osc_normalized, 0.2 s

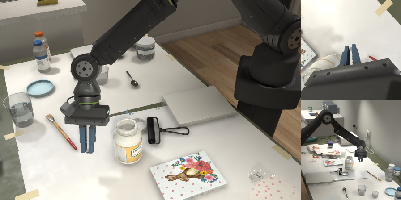R 521 -479 75, 43 9 -90, 22 -98 0, 10. Camera 988 -148 667, -75 -24 -61, -30 95 0

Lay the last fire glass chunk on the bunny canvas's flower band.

[-0.024, 0.151, 0.227, -0.008, 0.010, -0.016, 1.00]
